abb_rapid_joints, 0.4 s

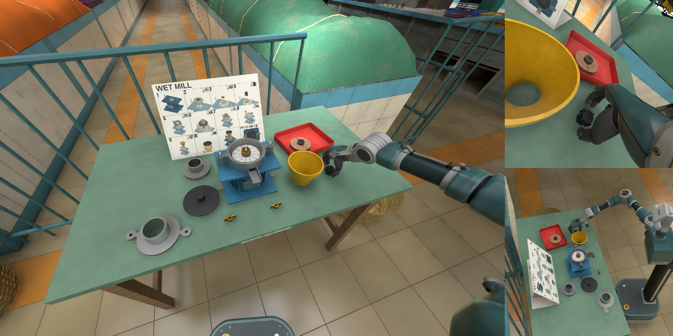R joints 77 67 -93 89 68 -40 28, 606 -345 27, 0 0 -100, 100 9 0, 52, tips 15 15 125, 24 82 126, 6 83 125, -10 40 66, -21 39 60. Torso joints 608. Base. Head -3 47. Camera 132 -10 568, 67 -4 -74, -6 -100 0
MoveAbsJ [76.8,66.5,-93.3,88.8,67.9,-39.9,27.7], vmax, fine, tool0;
g_MoveTo 52.3;
Set_thumb [15.1,15.2,124.6];
Set_index [23.9,82.2,125.7];
Set_middle [6.3,82.8,125.5];
Set_ring [-10.0,40.0,66.0];
Set_little [-21.3,38.9,59.7];
Set_torso [608.1];
Set_base [0.0,0.0,0.0];
Set_head [-3.5,47.4];

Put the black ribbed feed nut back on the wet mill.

MoveAbsJ [76.1,66.2,-93.4,88.5,67.5,-39.1,27.8], vmax, fine, tool0;
g_MoveTo 40.5;
Set_thumb [15.1,19.1,124.6];
Set_index [23.9,73.8,125.7];
Set_middle [6.3,74.1,125.5];
Set_ring [-10.0,39.9,65.5];
Set_little [-20.7,39.3,59.1];
Set_base [-0.2,0.1,0.0];
